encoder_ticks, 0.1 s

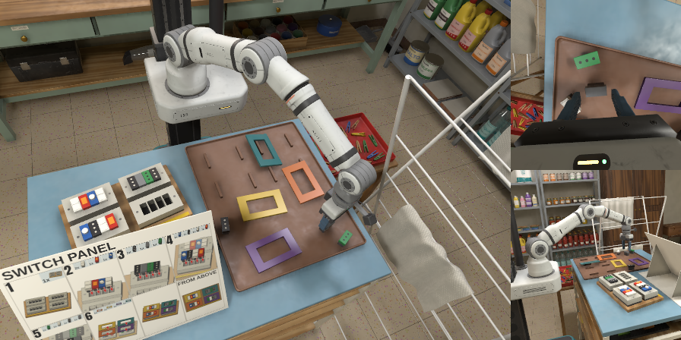R joints -21 60 53 0 67 2, 731 260 913, 0 0 -100, 33 -94 0, 58. Torso joints 505. Base. Camera 1052 -190 1779, -51 28 -81, 35 93 10
1807,2726,2652,2048,2816,2066,58,505,0,0,2048

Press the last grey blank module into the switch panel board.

1807,2726,2654,2049,2813,2067,58,505,0,0,2048
